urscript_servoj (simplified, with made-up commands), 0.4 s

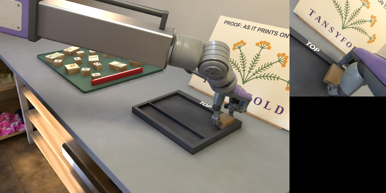R joints 44 78 265 31 -54 -57, 690 -485 36, 0 1 -100, 100 1 0, 26, tips 15 14 122, 15 77 123, 7 33 70, -8 29 66, -17 31 57. Torso joints 710. Base. Camera 99 -868 443, 55 70 -46, 79 -61 2
servoj([0.7592, 1.3635, 0.265, 0.5459, -0.9492, -0.9898])
rq_move(184)
set_thumb([0.015, 0.014, 0.122])
set_index([0.015, 0.077, 0.123])
set_middle([0.007, 0.033, 0.070])
set_ring([-0.008, 0.029, 0.066])
set_little([-0.017, 0.031, 0.057])
set_torso([0.710])
set_base([0.000, 0.000, 0.0000])

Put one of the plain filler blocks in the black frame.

rq_move(152)
set_thumb([0.015, 0.006, 0.122])
set_index([0.015, 0.086, 0.123])
set_middle([0.007, 0.034, 0.081])
set_ring([-0.009, 0.030, 0.070])
set_little([-0.017, 0.030, 0.062])
set_base([0.000, 0.000, -0.0001])
